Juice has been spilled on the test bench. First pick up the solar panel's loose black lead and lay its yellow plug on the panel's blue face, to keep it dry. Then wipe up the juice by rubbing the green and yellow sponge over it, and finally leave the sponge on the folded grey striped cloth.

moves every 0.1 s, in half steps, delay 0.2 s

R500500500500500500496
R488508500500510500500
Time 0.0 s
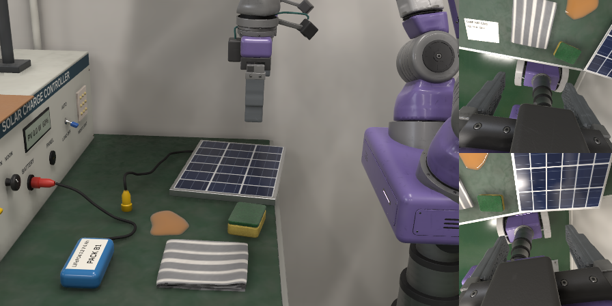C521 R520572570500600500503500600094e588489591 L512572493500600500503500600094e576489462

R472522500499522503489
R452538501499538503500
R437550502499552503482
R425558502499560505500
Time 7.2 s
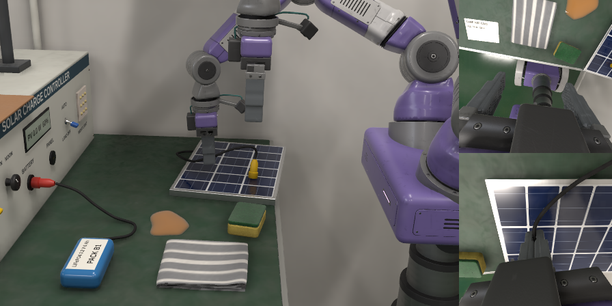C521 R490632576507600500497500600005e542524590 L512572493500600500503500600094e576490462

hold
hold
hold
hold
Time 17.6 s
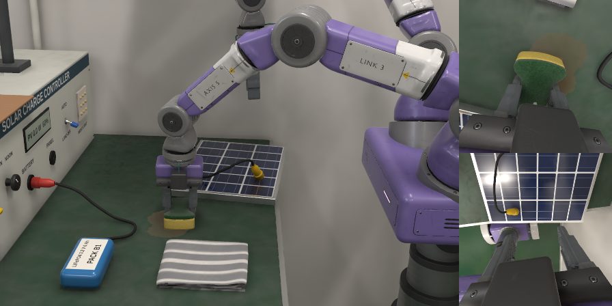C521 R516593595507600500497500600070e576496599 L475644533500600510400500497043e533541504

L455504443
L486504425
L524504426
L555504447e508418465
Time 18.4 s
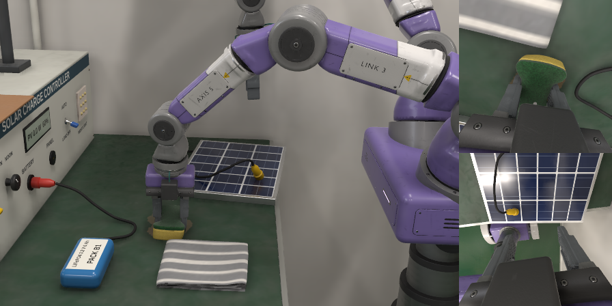C521 R516593595507600500497500600070e576496599 L474644521498599511400499496042e530540495

L477504571
L447504552
L431504513
L430502476
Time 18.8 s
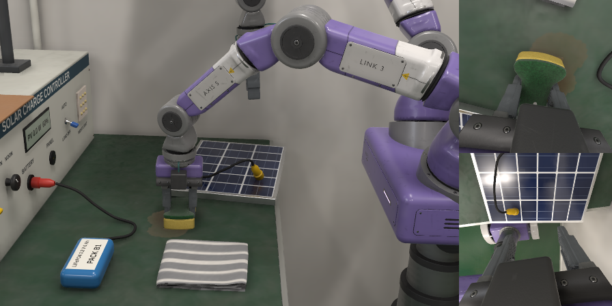C521 R516593595507600500497500600070e576497599 L475644533499600510400500496043e532541503

L455502443
L487504426
L523504429
L551504445
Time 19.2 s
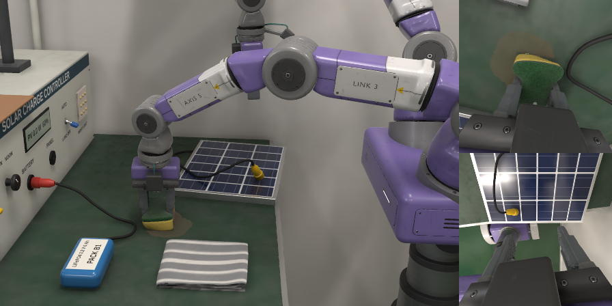C521 R516593595507600500497500600070e576497599 L464644528500599511400500497043e529554501

L544504468
L522504487
hold
hold
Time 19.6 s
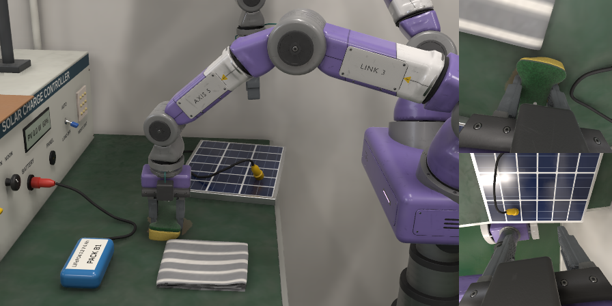C521 R516593595507600500497500600070e576497599 L471643519498599511400499497043e530542495

L535502512
L559502533
L549502559
L516502574
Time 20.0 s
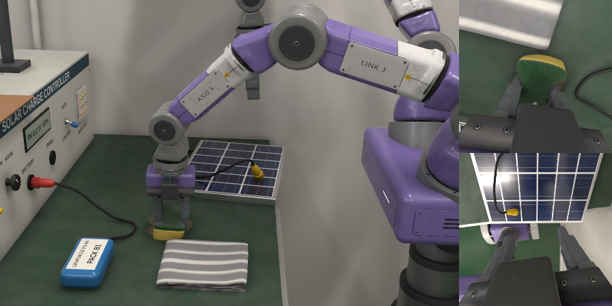C521 R515593595507600500497500600070e576497599 L475643521499599511400499496042e531540496

L475504568
L445504548
L431502513
L431502478
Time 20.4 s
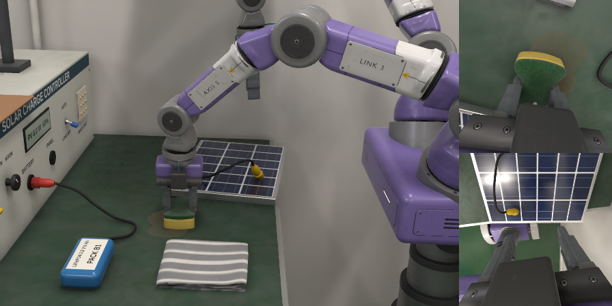C521 R516593595507600500497500600070e576497599 L475644533500600510400500497043e533541504

L455502443
L486502425
L525502428
L556504449
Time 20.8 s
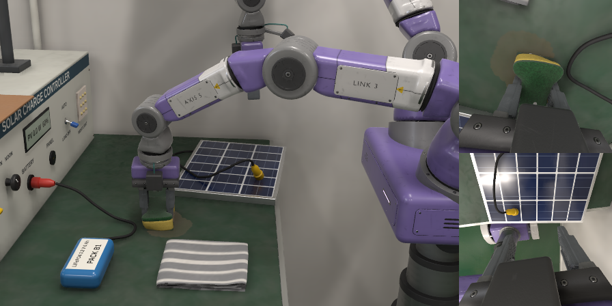C521 R516593595507600500497500600070e576497599 L464643528500599511400500497043e529554502

L574504487
L571504523
L548502555
L517502573
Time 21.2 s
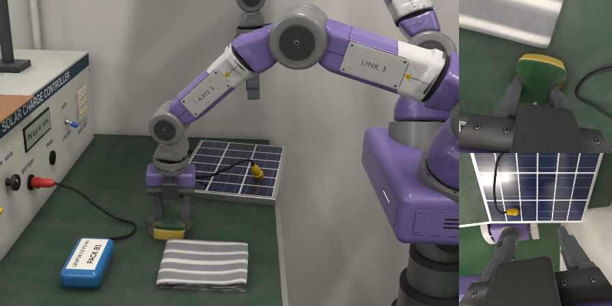C521 R516593595507600500497500600070e576497599 L475643521498599511400499496042e531540496

L476504570
L446504550
L431502513
L432502475
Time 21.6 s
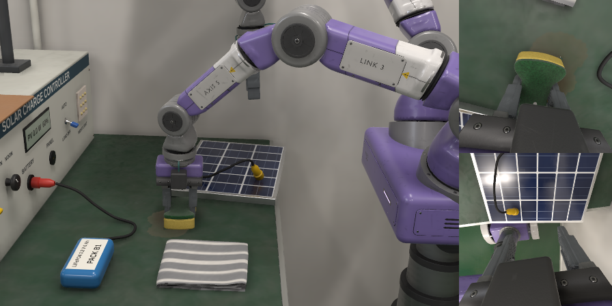C521 R516593595507600500497500600070e576497599 L475643533500600510400500497043e533541504

L455502443
L487502426
L523504429
L549504446
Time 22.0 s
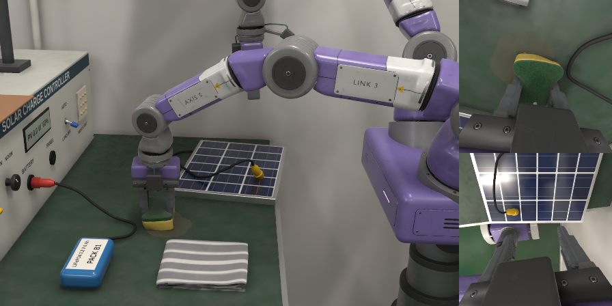C521 R516593595507600500497500600070e576497599 L464643528500599511400500497043e529554502

L545504469
L524502486
hold
hold
